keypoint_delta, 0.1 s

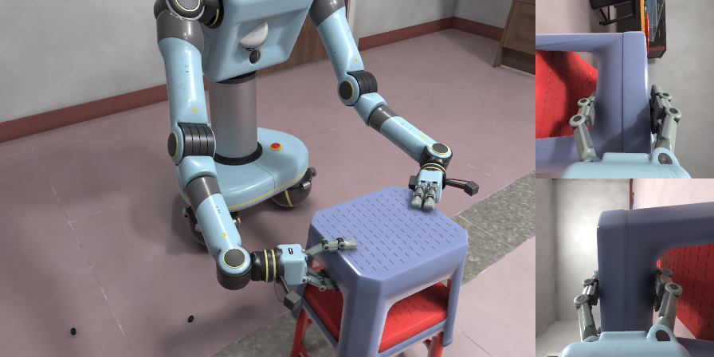R 162 628 629, 99 5 12, -4 100 -7, 72. L 342 628 751, -38 15 -91, -21 -98 -7, 78. Camera 1074, 0 56 83, 100 0 0

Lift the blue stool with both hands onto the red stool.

R502514501500527493499484496 L499514500507529501499480499
